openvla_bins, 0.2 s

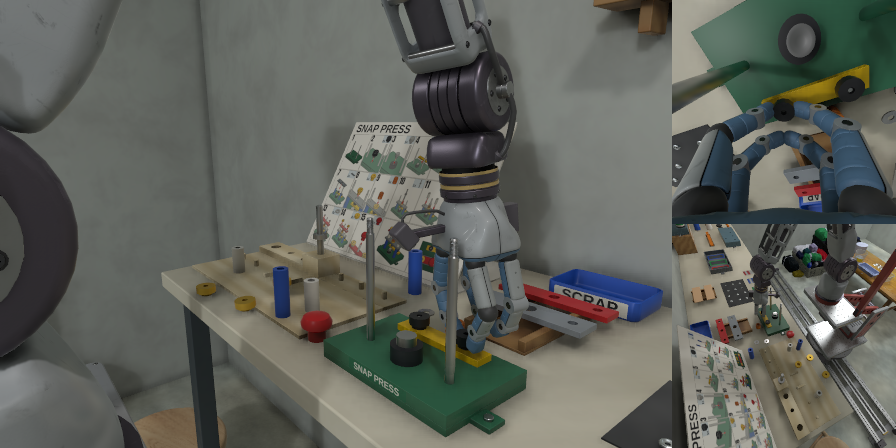R 158 116 527, 13 97 21, -30 -16 94, 17, tips 18 -16 146, 18 17 146, -18 5 142, -18 -5 142. Camera 1104, -2 -97 -22

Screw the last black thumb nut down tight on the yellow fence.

128 129 123 128 202 141 5 128 128 128 128 128 128 128 128 128 128 128 128
